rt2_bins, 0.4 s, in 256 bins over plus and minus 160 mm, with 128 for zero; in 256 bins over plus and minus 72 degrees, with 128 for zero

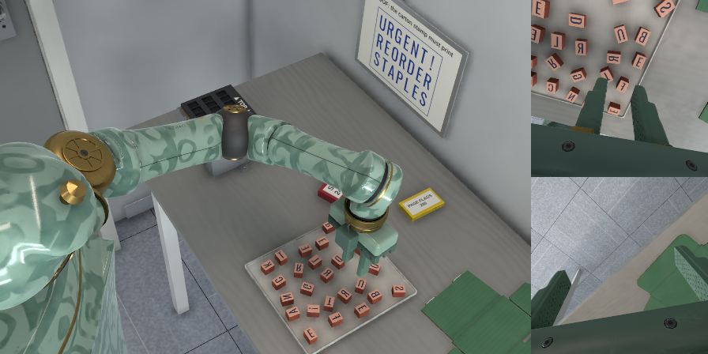R 467 -228 262, 0 0 -100, 0 100 0, 110. L 511 262 134, -1 -1 -100, 63 -77 1, 26. Base. Camera 365 -373 1066, -1 66 -75, 100 2 0

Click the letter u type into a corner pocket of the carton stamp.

0 128 128 128 128 128 128 0 141 146 91 129 127 51 194 128 128 128
